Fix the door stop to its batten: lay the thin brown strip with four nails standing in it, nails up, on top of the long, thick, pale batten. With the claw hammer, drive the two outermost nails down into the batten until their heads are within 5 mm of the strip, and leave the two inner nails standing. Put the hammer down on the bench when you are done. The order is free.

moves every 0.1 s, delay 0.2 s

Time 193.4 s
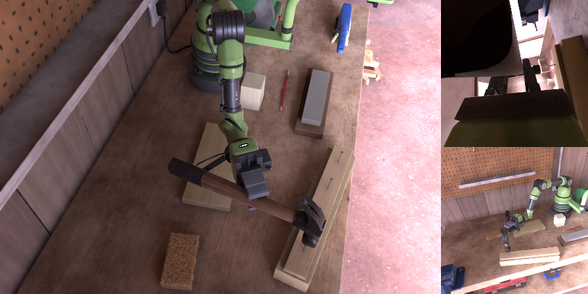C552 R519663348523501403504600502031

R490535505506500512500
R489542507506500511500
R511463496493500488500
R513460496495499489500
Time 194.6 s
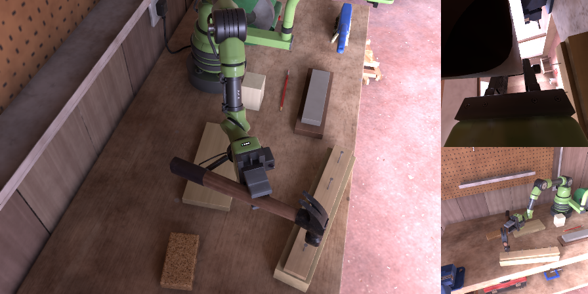C552 R520663348523502403504600503031

R497513502504500507500
R486550508507500514500
R503488498497500495500
R524419490487499476500
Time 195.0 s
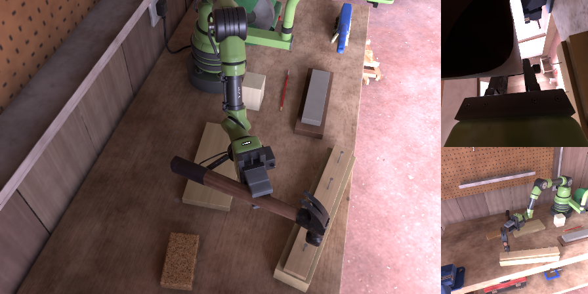C552 R520664348523502403504600503031

R526413489488499476500
R515446494
R505481499496499493500
hold
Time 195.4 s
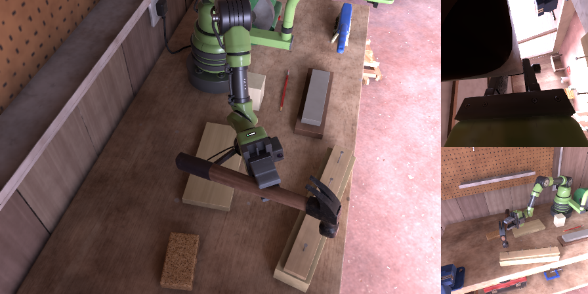C552 R527642345523488403525597494030

hold
R490499506497499499500
R482511511498498502500
R481562509507499518500
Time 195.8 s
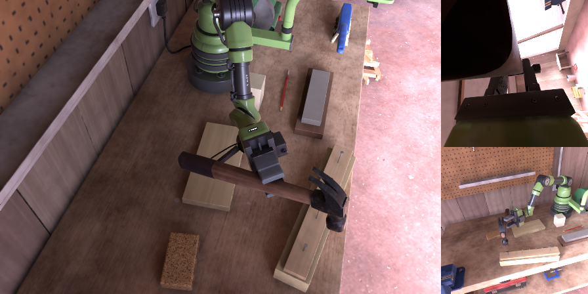C552 R526641346524487404525597493030

R488613505517500534500
R495568502510500521500
R499468502494500489500
R501456503494498486500
